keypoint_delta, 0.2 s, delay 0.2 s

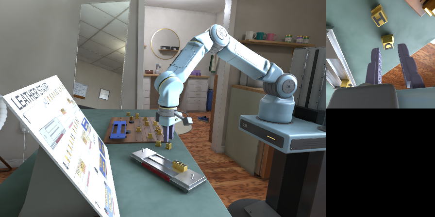R 25 266 714, 1 100 0, 53 -1 85, 25. Base. Camera 312, 1 21 98, 100 -4 0

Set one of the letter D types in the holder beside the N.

R501503500498501502498501502
